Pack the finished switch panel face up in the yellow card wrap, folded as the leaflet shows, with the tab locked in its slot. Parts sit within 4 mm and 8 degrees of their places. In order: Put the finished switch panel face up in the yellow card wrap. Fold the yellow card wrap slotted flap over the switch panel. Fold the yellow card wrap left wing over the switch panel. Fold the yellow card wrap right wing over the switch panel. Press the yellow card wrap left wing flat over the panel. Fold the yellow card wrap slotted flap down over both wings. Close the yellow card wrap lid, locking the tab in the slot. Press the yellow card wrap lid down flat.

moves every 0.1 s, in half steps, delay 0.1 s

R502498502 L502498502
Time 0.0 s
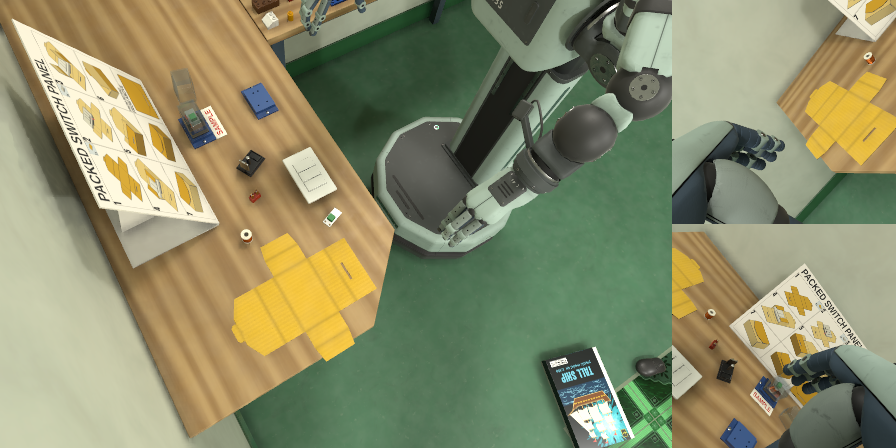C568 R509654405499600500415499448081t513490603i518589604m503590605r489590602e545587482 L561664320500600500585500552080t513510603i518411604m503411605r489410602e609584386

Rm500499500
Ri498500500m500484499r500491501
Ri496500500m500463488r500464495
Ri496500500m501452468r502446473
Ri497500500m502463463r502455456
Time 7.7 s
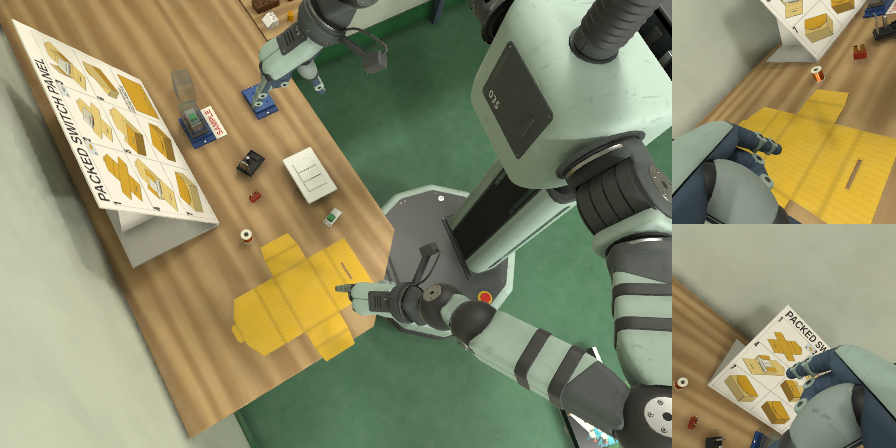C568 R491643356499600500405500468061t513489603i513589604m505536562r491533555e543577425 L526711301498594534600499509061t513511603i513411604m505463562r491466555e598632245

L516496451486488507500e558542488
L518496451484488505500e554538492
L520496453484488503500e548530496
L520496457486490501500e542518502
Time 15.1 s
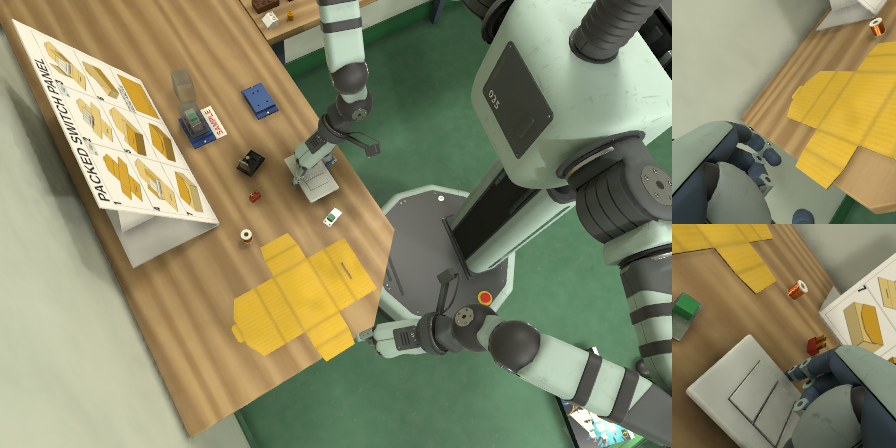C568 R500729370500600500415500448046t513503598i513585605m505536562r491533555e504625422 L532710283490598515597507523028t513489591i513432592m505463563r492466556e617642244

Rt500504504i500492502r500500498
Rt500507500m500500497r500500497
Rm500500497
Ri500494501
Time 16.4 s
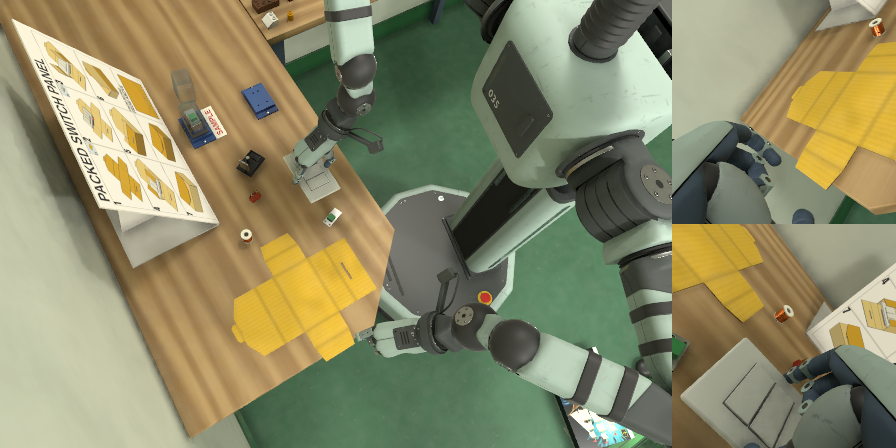C568 R500716361500600500415500447041t513506601i513582606m505538555r491536549e508613411 L532710283490598515597507523028t513489591i513432592m505463563r492466556e617642244

R500488392
R502492392500498500500
R502494394
R504498394
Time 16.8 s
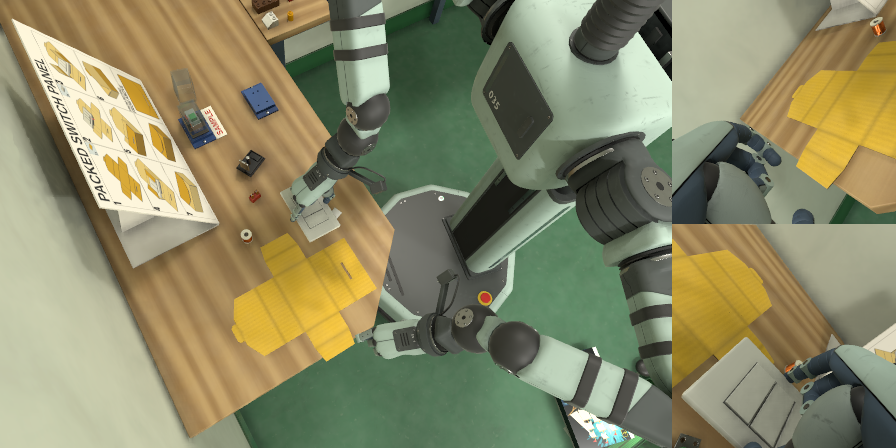C568 R500714336500600500415500447041t513507601i513582606m505537553r491536547e513614391 L532710283490598515597507523028t513489591i513432592m505463563r492466556e617642244

R502500392
R502502394498498502500
R502510406
R503518422e518554453
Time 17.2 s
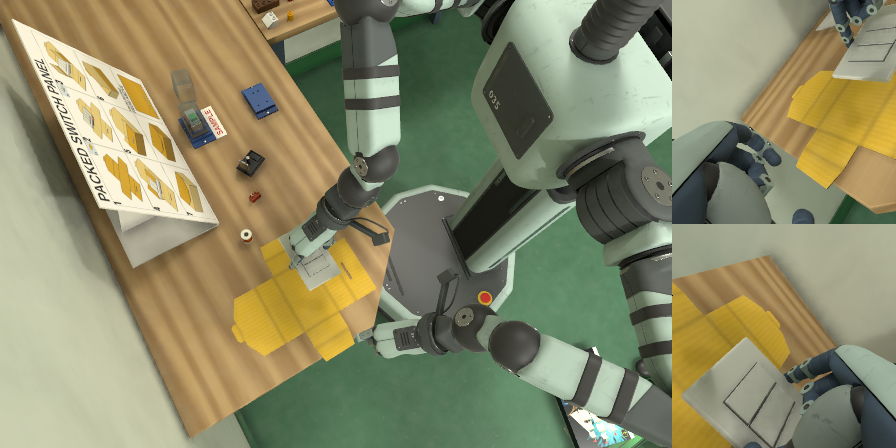C568 R501715313500600500416500446041t513507601i513582606m505537553r491536547e520621375 L532710283490598515597507523028t513489591i513432592m505463563r492466556e617642244

R502526458e501558476
R500530490e490548498
R500518504
hold
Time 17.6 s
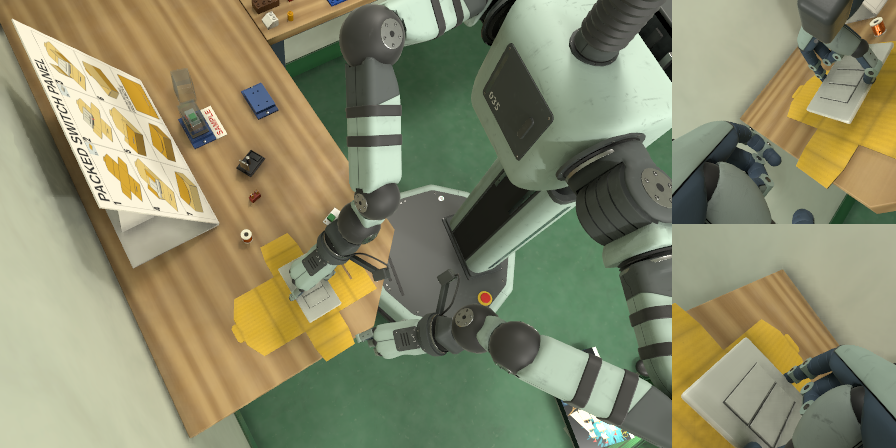C568 R501721304500600500416500446041t513507601i513582606m505537553r491536547e519631372 L532710283490598515597507523028t513489591i513432592m505463563r492466556e617642244

hold
hold
R498504500
R496510500500502500500
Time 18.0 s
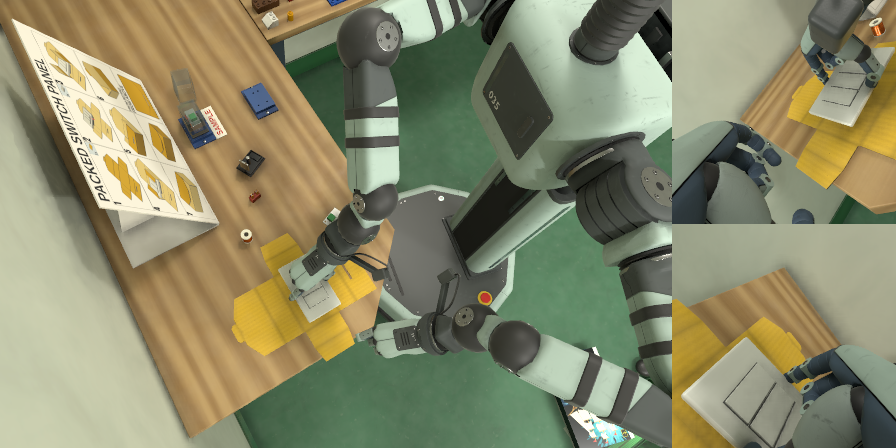C568 R501721304500600500416500446041t513507601i513582606m505537553r491536547e519631372 L532710283490598515597507523028t513489591i513432592m505463563r492466556e617642244

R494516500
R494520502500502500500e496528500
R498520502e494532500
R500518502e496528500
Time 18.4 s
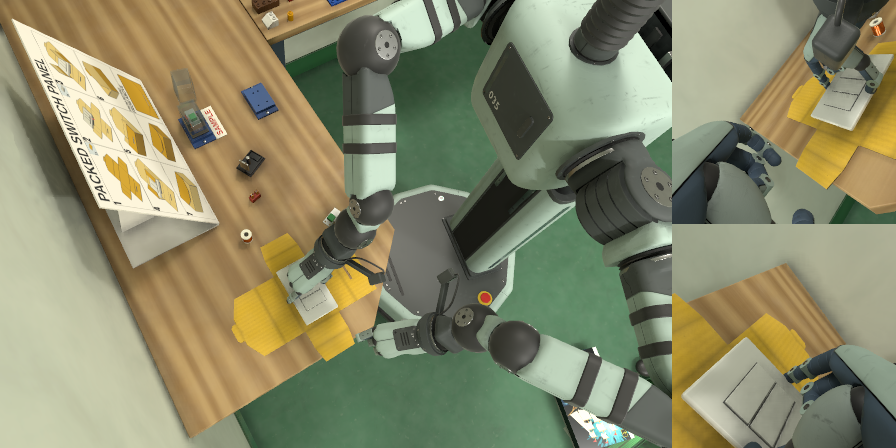C568 R500725304500600500415500447041t513507601i513582606m505537553r491536547e519635371 L532710283490598515597507523028t513489591i513432592m505463563r492466556e617642244

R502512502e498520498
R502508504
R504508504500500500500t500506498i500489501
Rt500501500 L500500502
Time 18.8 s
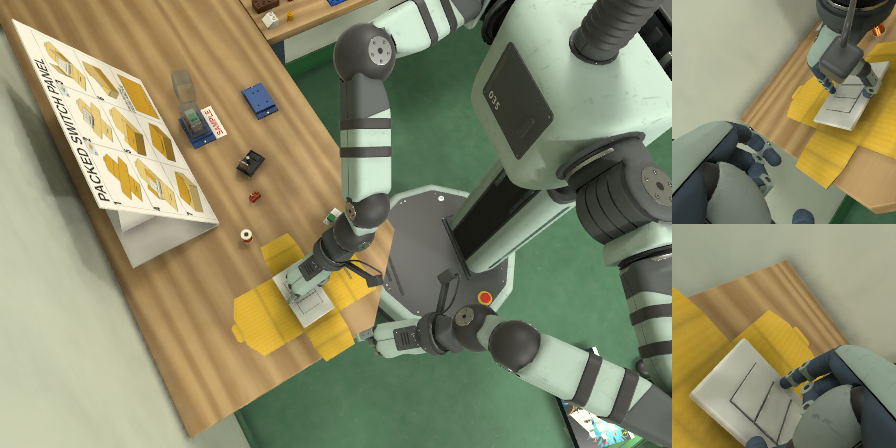C568 R499727303499600499415498447032t513512599i512575607m505537553r491536547e518638372 L532710283490598515597507523028t513489591i513432592m505463563r492466556e617642244

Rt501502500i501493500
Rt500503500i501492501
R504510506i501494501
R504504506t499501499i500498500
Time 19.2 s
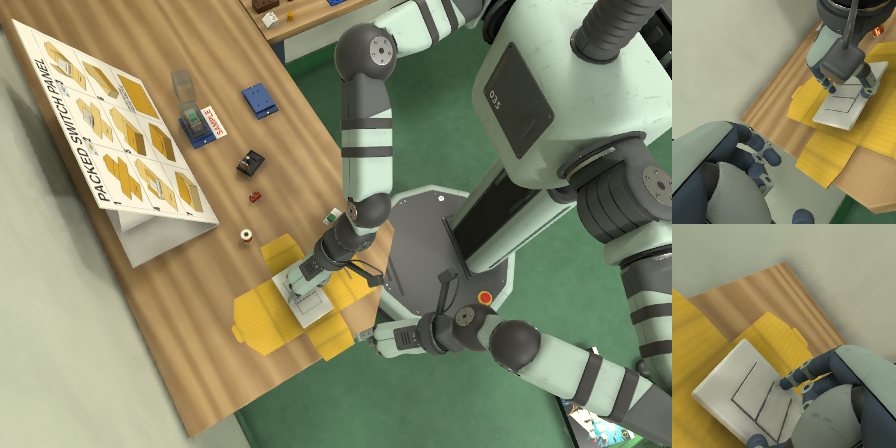C568 R499727303498600498415498448032t513513600i512575607m505537553r491536547e519638372 L532710283490598515597507523028t513489591i513432592m505463563r492466556e617642244

R502496504t500499500i500500499
R496494504502496496500t500498501i500501500
R494494504502492498500t500498502
R492496502500492500500t501498503i500502500
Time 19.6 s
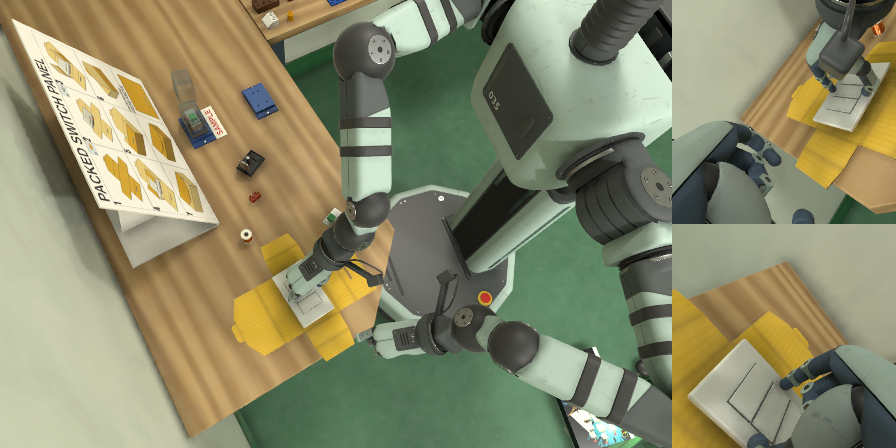C568 R499726304500600499416499446033t513512600i512576607m505537553r491536547e518637373 L532710283490598515597507523028t513489591i513432592m505463563r492466556e617642244

R492498502500492500500t500494504i500504499m500500502r500499502
Rt499485503i500509498m500500505r500498505
R498498502t499483502i500510498r500498505
Rt500486499i501507498m500500505r500498505
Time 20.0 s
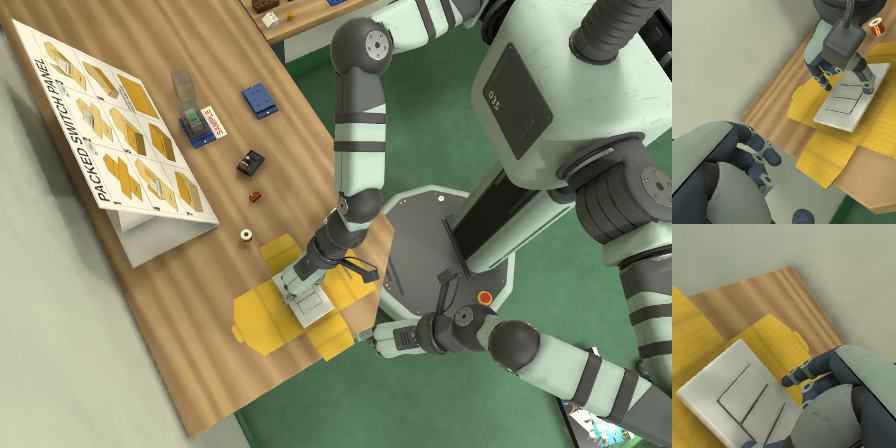C568 R497726303500600500419500442042t513505604i512581606m505537555r491535549e517637373 L532710283490598515597507523028t513489591i513432592m505463563r492466556e617642244

Rt501492499i501504499m500500504r500499504
Rm500499504
Rt500497500r500500502
hold
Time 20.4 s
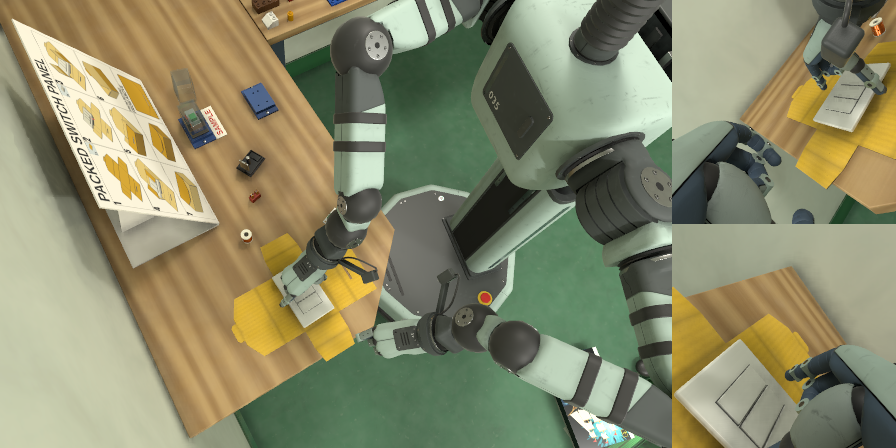C568 R497726303500600500419500442059t513491604i513587604m505537561r491533554e517637373 L532710283490598515597507523028t513489591i513432592m505463563r492466556e617642244

R502500502m500500501
R504506502
R504512504500502500500
R504516504
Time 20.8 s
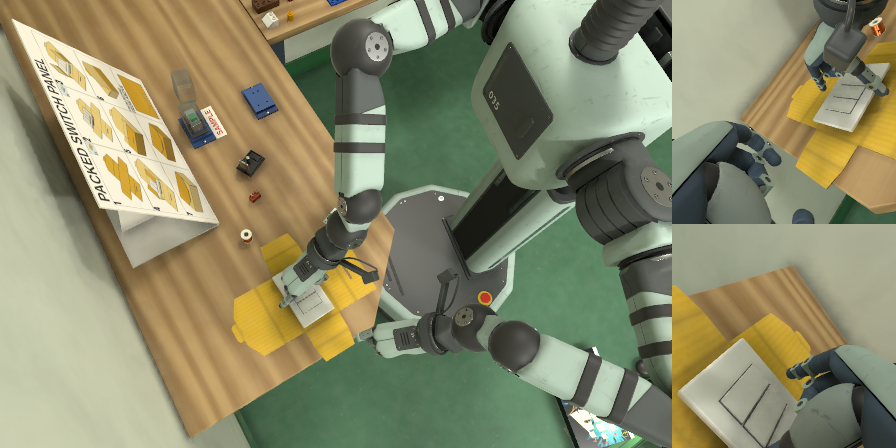C568 R497727303500600500418500443061t513489603i513589604m505536562r491534555e518638373 L532710283490598515597507523028t513489591i513432592m505463563r492466556e617642244

R502514502
R500510502
R500506504
hold
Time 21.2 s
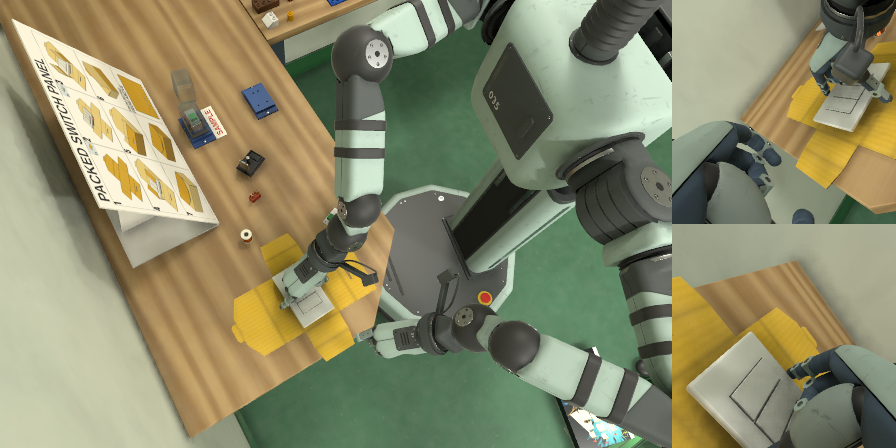C568 R497730303500600500418500443061t513489603i513589604m505536562r491534555e518640373 L532710283490598515597507523028t513489591i513432592m505463563r492466556e617642244

R502498502
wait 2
Rt500506501i500498500
Rt500509500i500495501
Rt500508499i500496501
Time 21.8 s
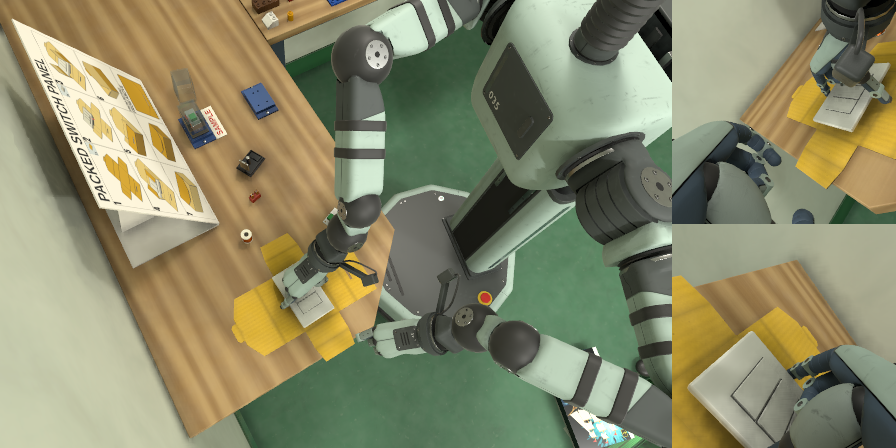C568 R497730303500600500418500443055t513494604i513586604m505536562r491534555e518640372 L532710283490598515597507523028t513489591i513432592m505463563r492466556e617642244

Rt500507496i500495500
Rt500505494i500493495
Rt500504494i500494496
Rt500504500i500496501
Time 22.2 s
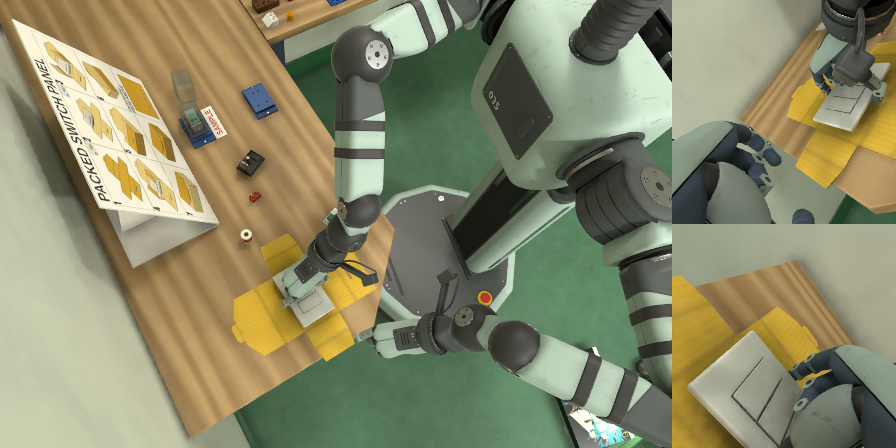C568 R497730303500600500418500443046t513501599i513581601m505536562r491534555e518640372 L532710283490598515597507523028t513489591i513432592m505463563r492466556e617642244

Rt500507504i500491505m500500498r500500499
Rt500512504i500485504m500500497r500500497
Rt500513502i500484502
Rt501515500i501485500m500500497
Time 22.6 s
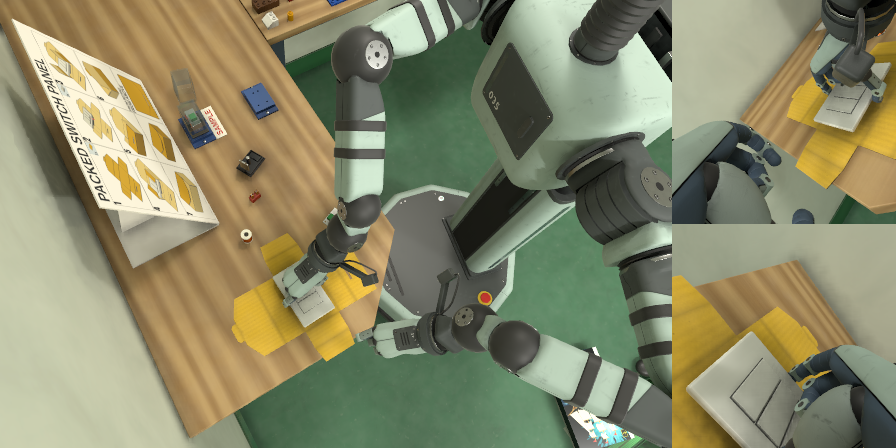C568 R498730303500600500418500443045t513501602i512580605m505536560r491534553e518640372 L532710283490598515597507523028t513489591i513432592m505463563r492466556e617642244

Rm500500497r500500498
Rr500500498
Rt500513499m500500497r500500498
hold
Rm500500497r500501498
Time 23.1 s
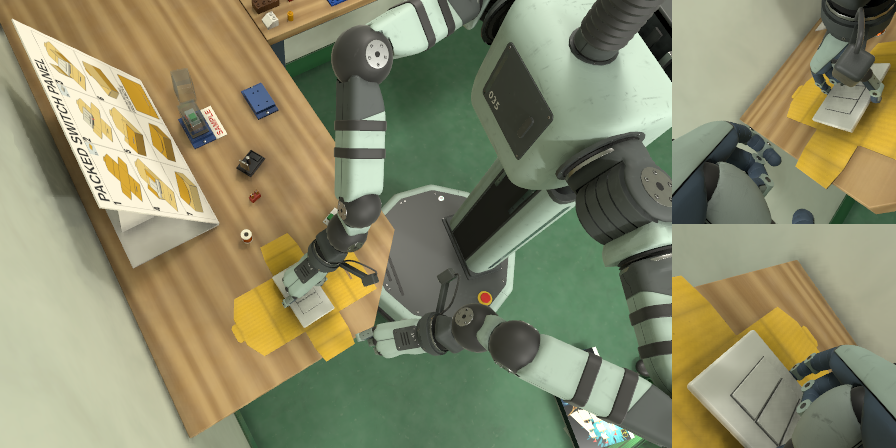C568 R498730303500600500418500443044t514503603i513581604m505537556r491534550e518640372 L532710283490598515597507523028t513489591i513432592m505463563r492466556e617642244

R500494502
R502490504
R508492504500504500500t499511499i501483501m500501499r500501498
R512496506500506500500
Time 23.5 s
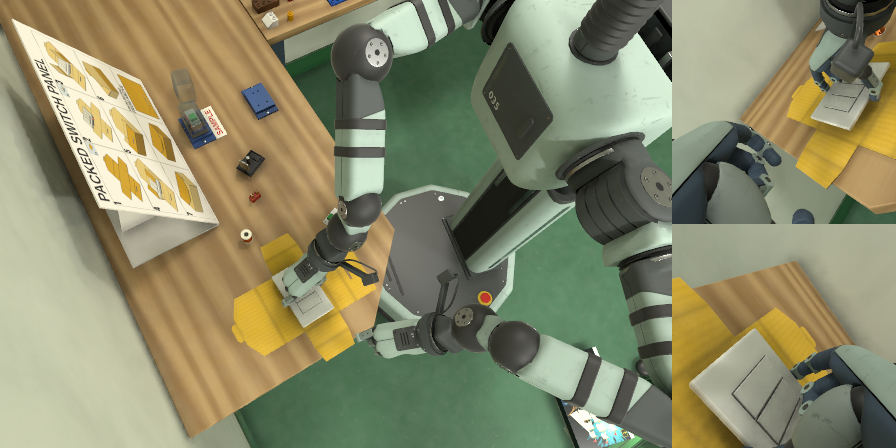C568 R498729304500600500417500444044t514504603i513582604m505537554r491535549e518639372 L532710283490598515597507523028t513489591i513432592m505463563r492466556e617642244

R510502504500504500500
R504506504
hold
hold
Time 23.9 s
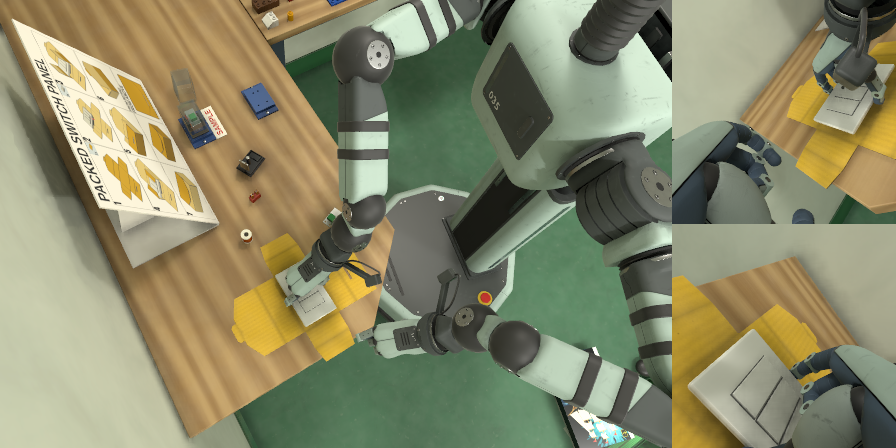C568 R499730304500600500416500445044t513504603i513582604m505537553r491535547e518639372 L532710283490598515597507523028t513489591i513432592m505463563r492466556e617642244

hold
R502500502t498508499i500486501r500501500
Rt500502500i500495501
Rt500499500i500500501r500499500
Rt501499501i500500501r500499500
Rt501499501i500500501
Rt501499501i500500501
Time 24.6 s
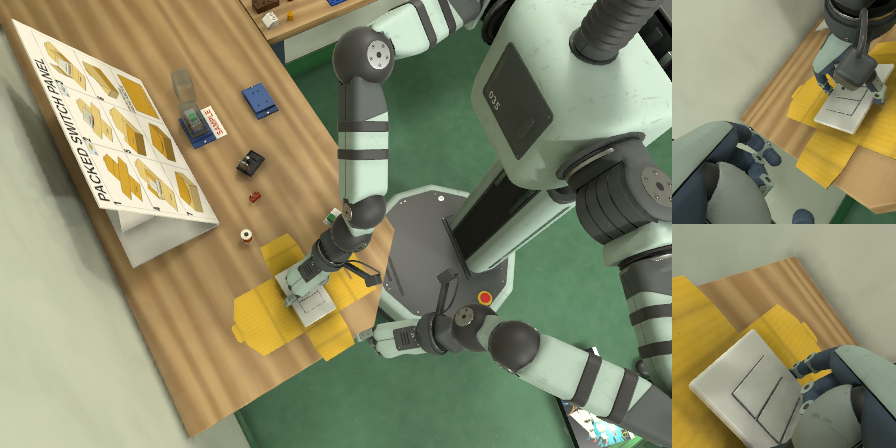C568 R499730304500600500416500445047t513502604i513585604m505537553r491535547e518640372 L532710283490598515597507523028t513489591i513432592m505463563r492466556e617642244

Rt500498501i500502500
Rt499492500i500505499m500499503r500500502
Rt499491499i500505498m500500505r500499505
Rt499492499i500503499m500500505
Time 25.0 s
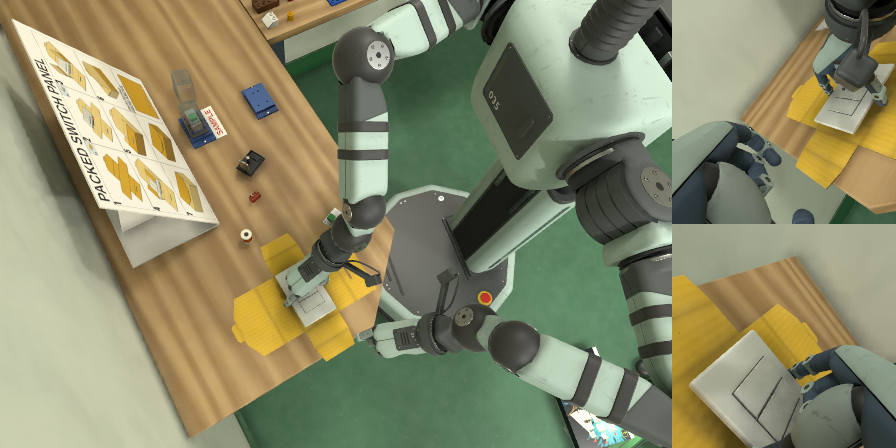C568 R499730304500600500416500445054t513497605i513589604m505537555r491535548e518640372 L532710283490598515597507523028t513489591i513432592m505463563r492466556e617642244

Rt500495499i500499500m500500505r500499505
Rm500500504r500500504
hold
Rt500499500m500500502
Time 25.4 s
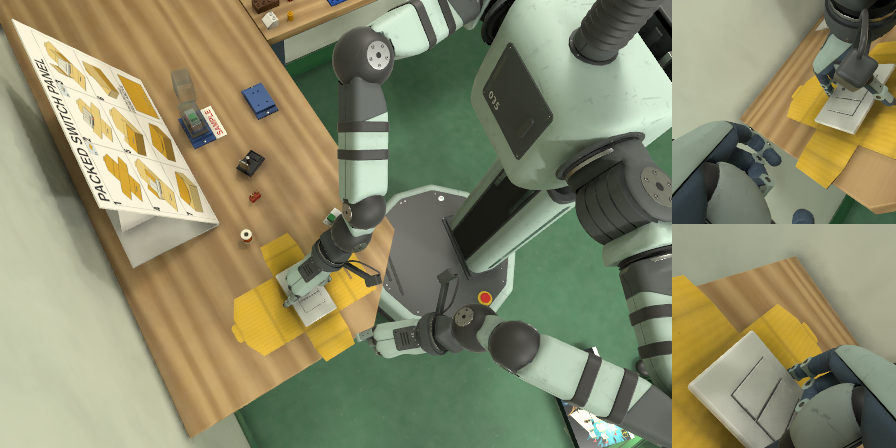C568 R499730304500600500416500445060t513490604i513587604m505537560r491534554e518640372 L532710283490598515597507523028t513489591i513432592m505463563r492466556e617642244

hold
Ri500504499
R500496502i499504498 L502498506
R500476504 L497502518498496502500
R498458506500492498500i500501500 L495508536496492502500
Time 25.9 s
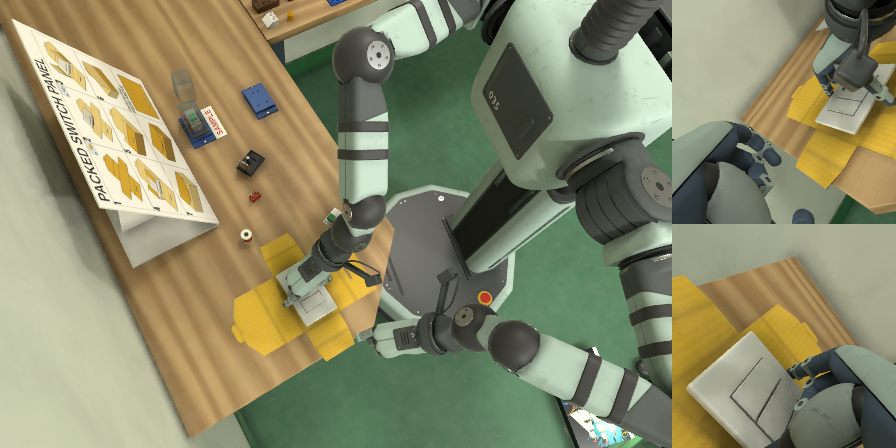C568 R499729304500600500416500445061t513490603i513589604m505537562r491534555e518638372 L532710283489598515597507523028t513489591i513432592m505463563r492466556e615642244

R491466516502468492500 L490516558492486500500
R483480523504444488500 L485520571490484500500
R479490525502440488500i500499501 L485518569490486500500e328474540
R483494521502448488500 L490514560492486500500e329478568
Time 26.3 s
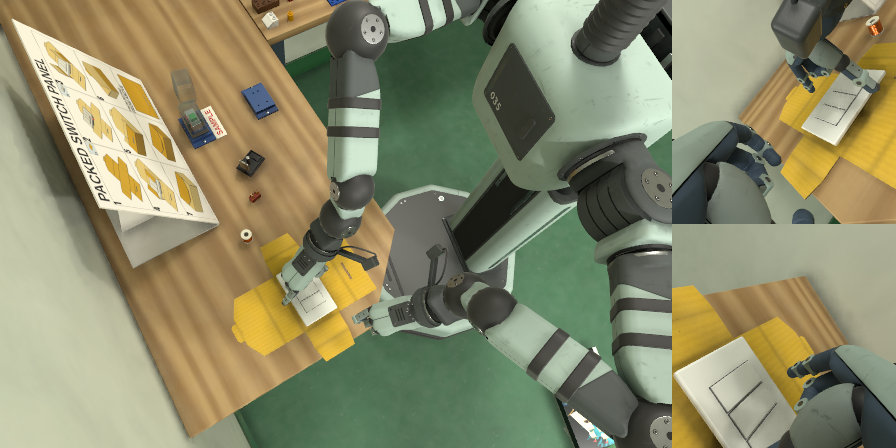C568 R497724306504600503431505428062t513489603i513590603m505537562r491534555e514632379 L530714293488599509595508531028t513489591i513432592m505463563r492466556e595638245

R489494518502454490500 L492512554494488502500
R489492516502456492500 L492512550494488502500
R489494518502456492500 L490512552494488502500e356470653
R487494518502456490500 L490512552492488500500e383460674
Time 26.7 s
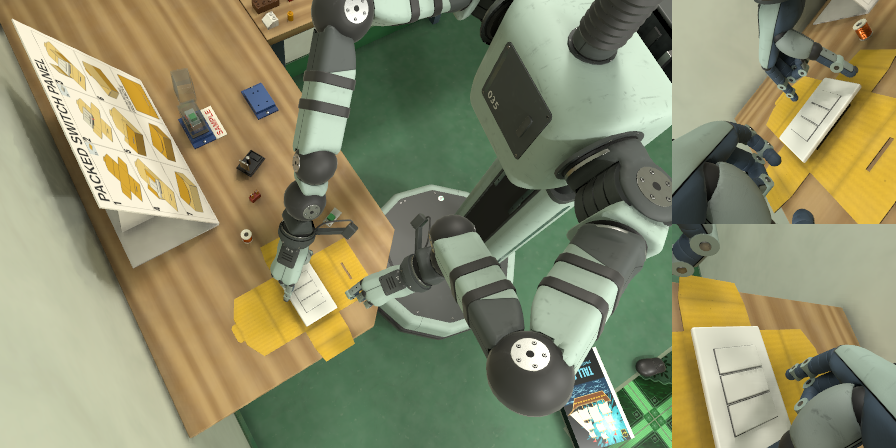C568 R494722310510599508462511408060t513489603i513587604m505537562r491534555e510631386 L527717304487599504592510538028t513489591i513432592m505463563r492466556e559633264

R485494519504452488500 L488514554490486500500e415466683
R483494523504442488500 L486520563490484502500e441488682
R485494523504436488500 L484528563492484502500e468510653
R487494522504440488500 L484536549494486502500e486520610
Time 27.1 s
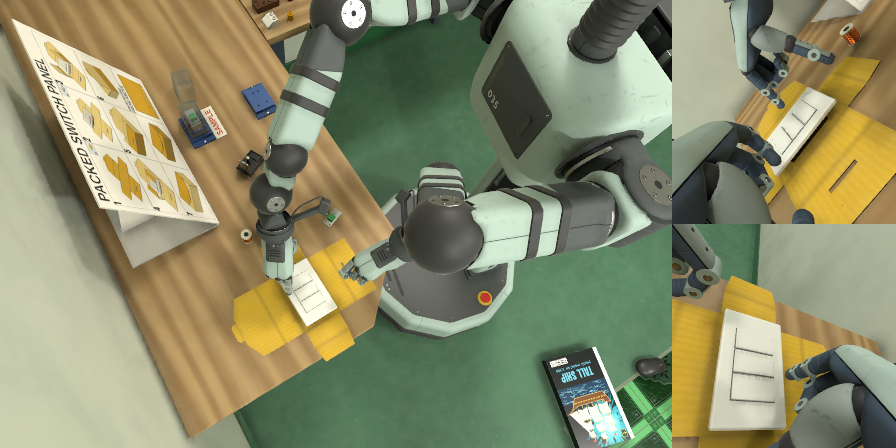C568 R490721315513598516506516401060t513489603i513587604m505537562r491534555e510635385 L523722318486599495587514548028t513489591i513432592m505463563r492466556e537628311

R491500516504452490500 L487536530496490500500e495520570
R496510510504470492500 L490530510498496500500e497512528
R500512506502484496500 L492520498e498510504
R502506502 L498510496e498506496
